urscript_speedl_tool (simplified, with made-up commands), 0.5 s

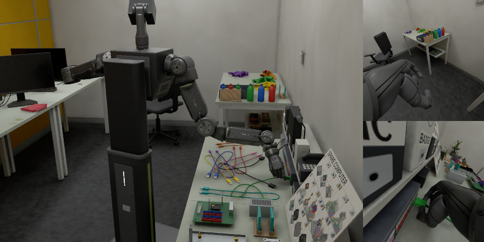R 455 791 1528, 40 91 -14, -17 -7 -98, 4, tips 14 28 90, 15 51 93, 5 38 53, -8 35 47, -18 35 42. L -278 550 2331, 46 87 -21, -40 0 -91, 20, tips 14 -17 91, 14 -62 91, 5 -36 62, -8 -34 55, -18 -33 50. Base. Camera 812, -1 31 95, 100 2 0

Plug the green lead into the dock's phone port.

right: speedl(in_tool([0.008, -0.005, 0.002, 0.00, 0.00, 0.00]), a=5)
right: rq_move(255)
right: set_thumb([0.000, 0.000, 0.000])
right: set_index([0.000, 0.000, 0.000])
right: set_middle([0.000, 0.000, 0.000])
right: set_ring([0.000, 0.000, 0.000])
right: set_little([0.000, 0.000, 0.000])
left: speedl(in_tool([-0.001, 0.000, 0.000, 0.00, 0.00, 0.00]), a=5)
left: rq_move(192)
left: set_thumb([0.000, 0.000, 0.000])
left: set_index([0.000, 0.000, 0.000])
left: set_middle([0.000, 0.000, 0.000])
left: set_ring([0.000, 0.000, 0.000])
left: set_little([0.000, 0.000, 0.000])
set_base([0.000, 0.000, 0.000])
